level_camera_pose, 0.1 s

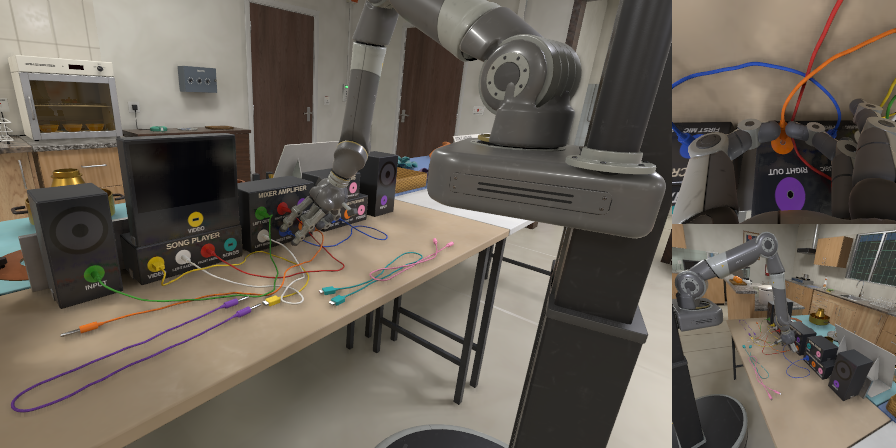R -53 391 1092, -37 90 23, -69 -10 -72, 5, tips 0 -17 159, 30 94 177, 0 12 163, -30 95 175. Base. Camera 437, 1 32 95, 100 -4 0
R487598523463590523431490428005t500500500i500500500m500500500r500500500 B500500500

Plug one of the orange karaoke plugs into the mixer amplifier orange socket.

R486598524464590523430490429000t500524483m500463468r500499500
